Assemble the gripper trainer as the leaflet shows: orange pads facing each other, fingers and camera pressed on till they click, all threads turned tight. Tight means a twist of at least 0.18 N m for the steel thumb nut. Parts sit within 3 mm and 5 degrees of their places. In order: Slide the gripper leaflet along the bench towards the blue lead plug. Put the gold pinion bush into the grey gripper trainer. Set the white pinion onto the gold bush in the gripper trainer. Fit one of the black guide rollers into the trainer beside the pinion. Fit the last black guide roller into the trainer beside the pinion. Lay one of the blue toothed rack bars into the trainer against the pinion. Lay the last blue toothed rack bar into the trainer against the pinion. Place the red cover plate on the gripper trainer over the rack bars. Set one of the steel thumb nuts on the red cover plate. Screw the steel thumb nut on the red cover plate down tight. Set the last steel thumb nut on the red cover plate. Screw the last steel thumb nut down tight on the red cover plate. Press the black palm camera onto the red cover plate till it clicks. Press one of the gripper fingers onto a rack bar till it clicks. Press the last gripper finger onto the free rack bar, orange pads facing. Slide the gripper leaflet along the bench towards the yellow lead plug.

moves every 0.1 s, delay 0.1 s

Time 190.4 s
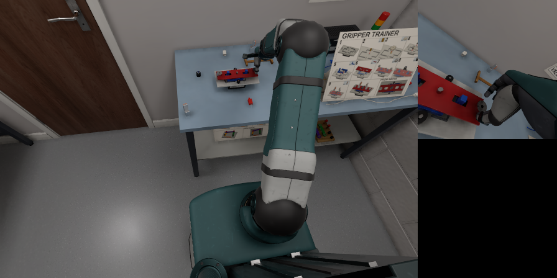C561 R559665443501600504514496599025t511517624i515570625m506544574e548565339

R491500486t506510499
R494500464t502509499
R501498474t498501500
R509500497500502500500t497498500
R515502505
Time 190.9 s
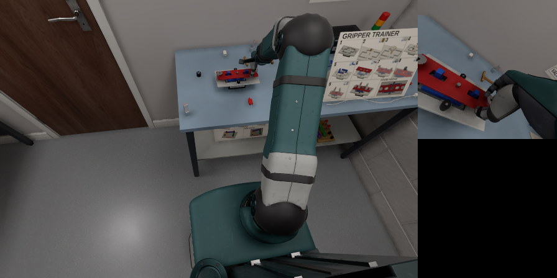C561 R555665436501600505512495599018t518526624i516572626m506544574e547559336

R518500500499503500500
R517500492499503500500t499499500i499497500
R513500488500503500500i499494499
R507500491i499492499
Ri500492499
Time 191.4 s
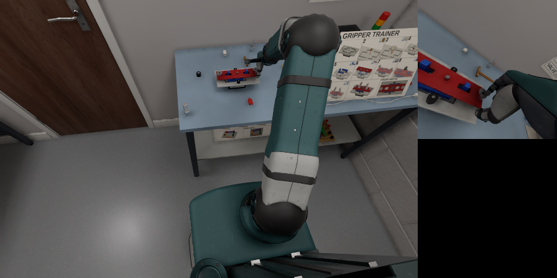C561 R562665434501600504517496598022t515523624i515575626m506544574e549559334

hold
hold
R503500522
R504500541500499500500i501500500
R498501527i500502500
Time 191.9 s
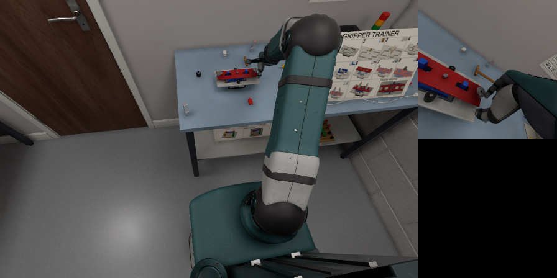C561 R563665437501600504517496598018t515523624i515568625m506544574e550561337

R490500502500498500500i500503500
R485498495501498500500
R484500500501498500500t505503500
R486500508500498500500t506505500
R488499508500498500500t507508500
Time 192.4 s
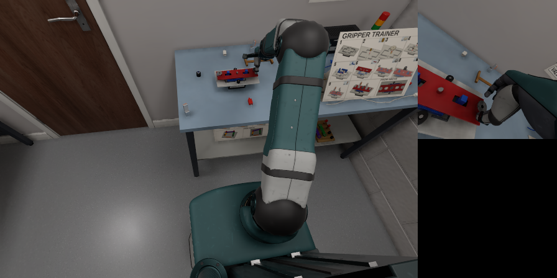C561 R560665443501600504514496599024t510518624i515571625m506544575e548564339

R491500486t505510499
R494500465t502509499
R501499475t499501500
R509500497500502500500t498498500
R515501505499503500500
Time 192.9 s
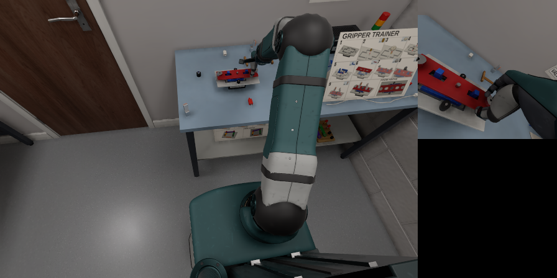C561 R555665436501600505512495599018t518526624i515573625m506544575e547559336

R518500500499503500500t498498500i499498500
R517500492500503500500
R513500491i499494500
R509500513i500493499
R506500536i501494499
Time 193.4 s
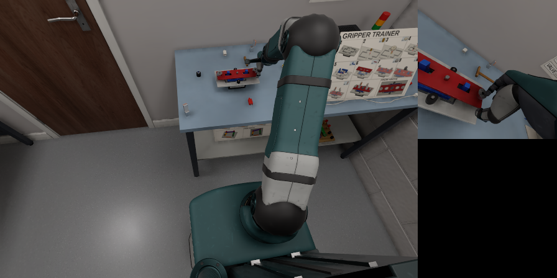C561 R562665434501600504516496599021t515523624i514574626m506544574e549559335

R499502526i501499500
R491500502500499500500i500501500
R485498495501498500500
R484500500500497500500t505503500
R486500508500498500500t507504500i500501500
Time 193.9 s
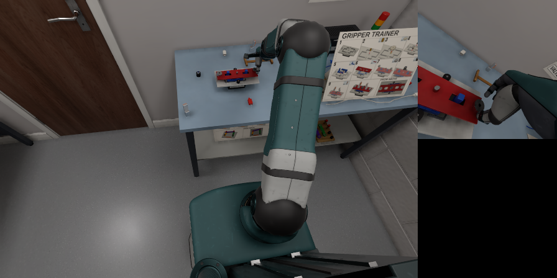C561 R560665443501600504515496599023t510520624i515570625m506544574e548565340

R488500508501498500500t508507499
R491500486t506510499
R494500464500500500500t502509499
R501498474500501500500t499501500
R509500498500502500500t497498500
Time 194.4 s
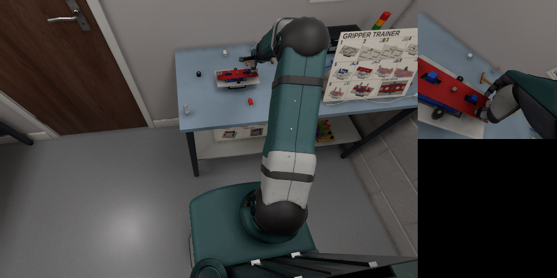C561 R555666437501600504512496599018t518525624i515571625m506544575e546560336

R515502505499503500500
R518500500499503500500i499498500
R517499492500503500500
R513500492i499494499
R509500514i499493499
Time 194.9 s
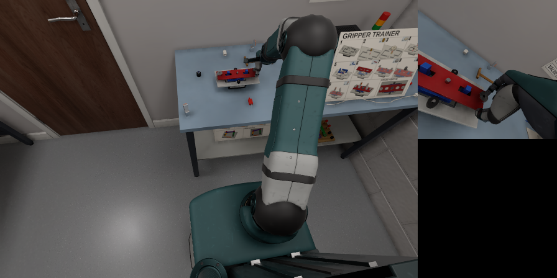C561 R561665435501600504516496599022t516523624i515576626m506544575e549560335

R506500535i500494499
R499502525i500499500
R491500502500499500500i501501500
R485498495500498500500
R484500500500497500500
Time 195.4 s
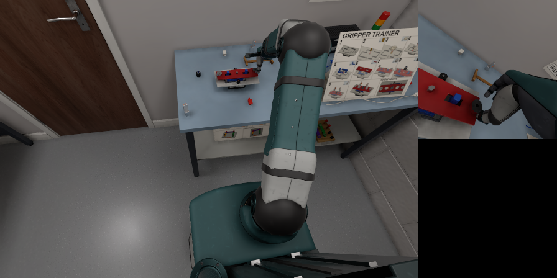C561 R562665443500600504516496599021t511520624i515570625m506544574e549565339

R485500508t506504500
R488500508501498500500t506508500
R491500486t505510500
R495500464t502509500
R502498474500501500500t499501500
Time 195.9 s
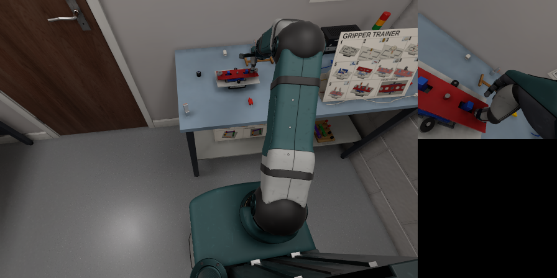C561 R555666441501600504512496599020t517523624i516571625m506544575e547563338

R509500498499502500500t498498500
R514502505499502500500i499498500
R517500500500503500500t498498500
R517500492500503500500t499499500i498497500
R514501492499503500500i499494500
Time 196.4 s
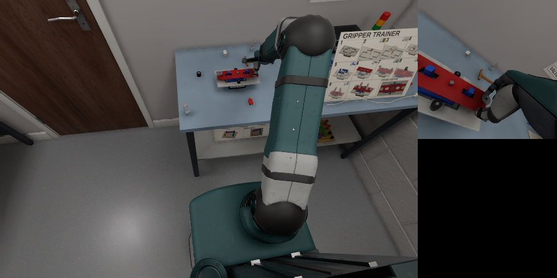C561 R559665436501600504515496599021t516523624i516575626m506544575e548560336

R509500514i500493499
R506499535500500500500i501494499
R499501525500499500500i501499500
R491500502500498500500i500501500
R485498495501498500500i500502500
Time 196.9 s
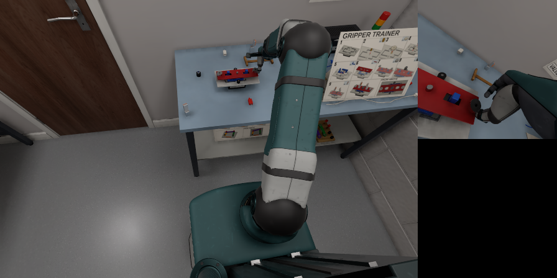C561 R563666443500600503516497599021t513520625i515569625m506544574e550566339

R484500500501498500500t505503500
R486501508500498500500t507504500
R488500512500498500500t507507499
R493500509t505510499
Rt502509498
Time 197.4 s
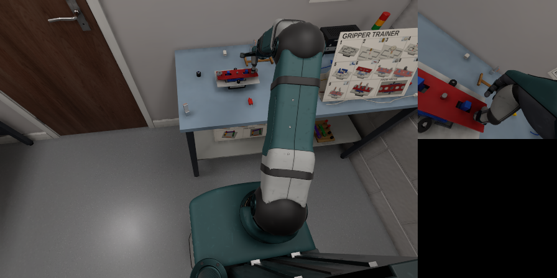C561 R556666445500600503512497599025t517518625i515571625m506544575e547566340

Rt499502500
Rt497498500
R499500497t497497501
R498500477
R497499461
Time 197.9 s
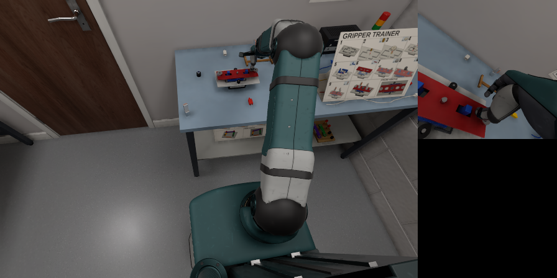C561 R555666445500600504512496599019t516524624i515571625m506544575e547566340

R502499474
R509500498500501500500
R515502505499503500500
R518500500i499498500
R516500492500503500500i499496500
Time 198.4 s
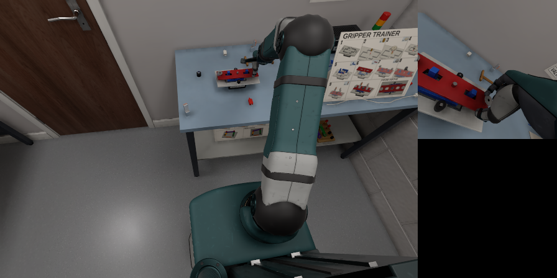C561 R558666436501600504514496599021t515523625i516574626m506544575e548560335

R513500492
R510500514i500492499
R506500535i500492499
R499502525i500498500
R492500503500499500500i500501500
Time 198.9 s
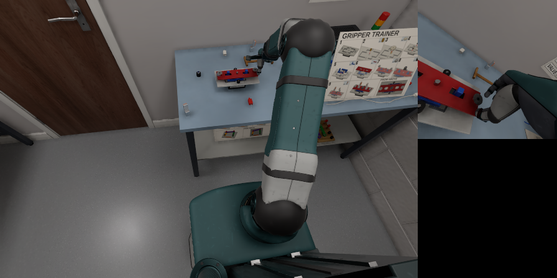C561 R563665442501600504516496599019t515523625i515569625m506544574e550564339

R486498496501498500500i500502500
R484500500501498500500t505503500
R485500507500498500500t506505499i500501500
R488500508500498500500t507508499
R491500487t505510499
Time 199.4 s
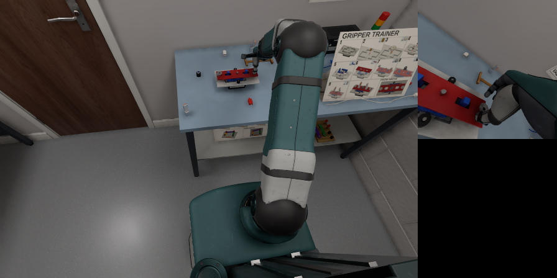C561 R557666444500600504513496599026t514516625i515570625m506544575e547565340

R495500465t502508499
R502498474t499501500
R509500497500502500500t498498500
R514502505t497497501
R517500500499503500500
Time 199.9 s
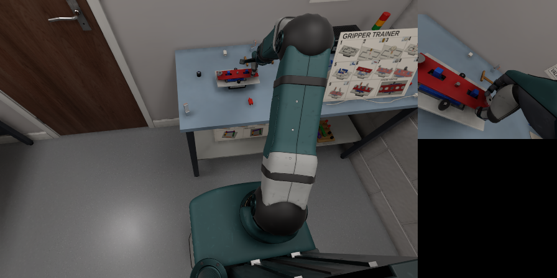C561 R556666436501600505513495599018t517525624i516572626m506544575e547560336

R517500492499503500500t499499500i499497499
R515500492500503500500i499493499
R510500514i500492499
R505500535500500500500
R498502525499499500500i500499500
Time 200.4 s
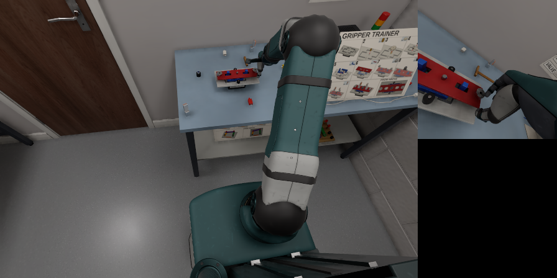C561 R563665438500600505517495598019t515523624i515571625m506544574e550561337

R492500503500498500500i500501500
R486498496501498500500
R484499500501498500500t506502500i500501500
R485500507500498500500t508504500
R488500508500498500500t508508500
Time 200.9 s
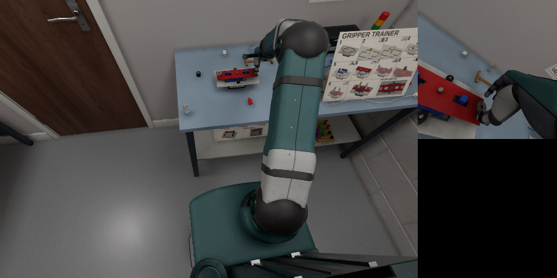C561 R559666443501600504514496599025t510517624i515570625m506544574e548565339

R491500486t505510499
R495500464t502508499
R502499474t498501500
R509500498500502500500t497498500
R514502505
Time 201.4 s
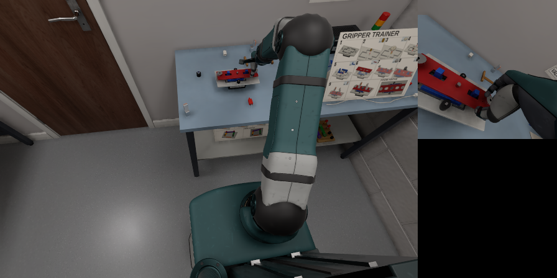C561 R555665436501600505512495599018t518526624i516573625m506544574e547559336

R519500499499503500500i499499500
R519500492500503500500
R516501492500503500500
R510500514i500493499
R505499535i500495499
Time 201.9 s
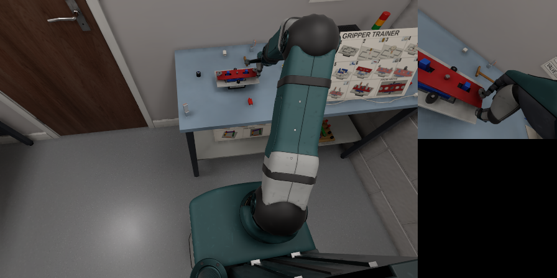C561 R562666434501600504517496599021t516523624i515574626m506544574e549559335

R498501525499499500500i500499500
R491500503500498500500
R486499496501498500500
R484500500501498500500t504504500
R485500507500498500500t507504500
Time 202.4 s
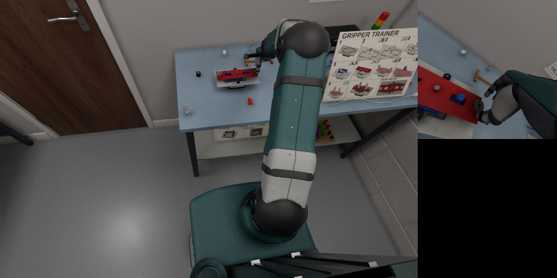C561 R560665443501600504515496599023t510520624i515571625m506544574e549565340

R488500509500497499500t509508500
R499500497500492494500t507511500
R508501482500487488500t503509499
R507500484501483485500t499507499
R501500493502481484500
